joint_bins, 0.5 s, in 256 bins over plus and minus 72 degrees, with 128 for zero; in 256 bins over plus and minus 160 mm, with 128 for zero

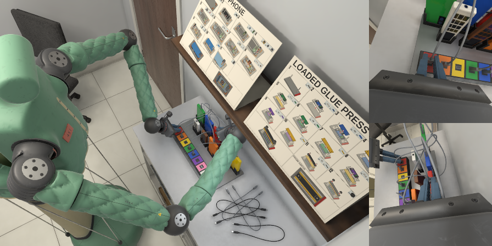R joints 58 15 -73 72 99 -68 -71, 801 162 189, -28 63 -72, 91 42 1, 6. L joints 48 53 -100 121 0 -85 113, 582 265 71, 64 28 -72, 40 -92 -1, 15. Torso joints 916. Base. Camera 578 -699 1625, 3 54 -84, 100 -9 -3

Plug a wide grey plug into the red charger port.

128 128 128 127 128 128 127 0 128 128 128 127 128 129 128 0 128 128 128 128
